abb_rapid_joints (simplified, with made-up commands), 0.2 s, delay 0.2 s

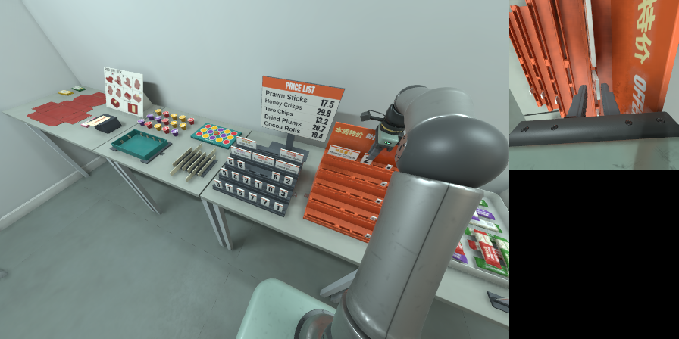R joints -9 31 -17 76 10 69 -98, 639 -23 244, 9 0 -100, 100 0 9, 22. Torso joints 532. Base. Camera 5 183 684, 62 29 -73, 42 -91 0
MoveAbsJ [-8.6,31.1,-16.9,76.0,9.9,69.3,-98.4], v10, fine, tool0;
g_MoveTo 21.8;
Set_torso [532.4];
Set_base [0.0,0.0,0.0];

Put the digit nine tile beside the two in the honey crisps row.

MoveAbsJ [-8.8,30.7,-16.9,75.7,9.7,70.1,-98.1], v40, fine, tool0;
Set_base [0.0,-0.1,0.0];
